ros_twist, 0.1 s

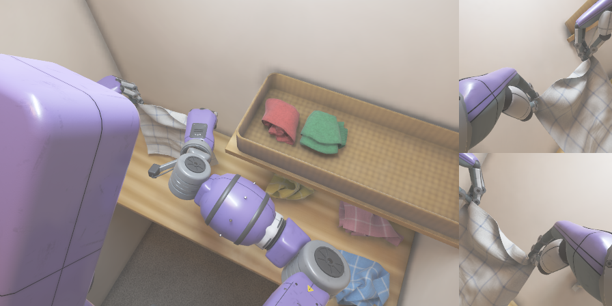R 509 88 1043, 47 18 -86, 81 30 50, 0, tips 17 52 120, 24 59 126, 5 52 123, -12 52 122. L 502 289 1043, 47 -25 -85, -75 40 -53, 0, tips 16 -56 117, 23 -60 126, 4 -54 125, -13 -50 122. Base. Camera 132 -212 1748, 42 26 -87, 44 -90 -5

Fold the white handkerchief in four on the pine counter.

right_twist: {linear: {x: 0.081, y: 0.003, z: -0.003}, angular: {x: 0.00, y: 0.00, z: -0.35}}
right_gripper: {position: 0.000}
right_thumb: {thumb_x: 0.000, thumb_y: 0.000, thumb_z: 0.000}
right_index: {index_x: 0.000, index_y: 0.000, index_z: 0.000}
right_middle: {middle_x: 0.000, middle_y: 0.000, middle_z: 0.000}
right_ring: {ring_x: 0.000, ring_y: 0.000, ring_z: 0.000}
left_twist: {linear: {x: 0.101, y: 0.003, z: 0.000}, angular: {x: 0.00, y: 0.00, z: 0.00}}
left_gripper: {position: 0.000}
left_thumb: {thumb_x: 0.000, thumb_y: 0.000, thumb_z: 0.000}
left_index: {index_x: 0.000, index_y: 0.000, index_z: 0.000}
left_middle: {middle_x: 0.000, middle_y: 0.000, middle_z: 0.000}
left_ring: {ring_x: 0.000, ring_y: 0.000, ring_z: 0.000}
cmd_vel: {linear: {x: 0.000, y: 0.000}, angular: {z: 0.00}}
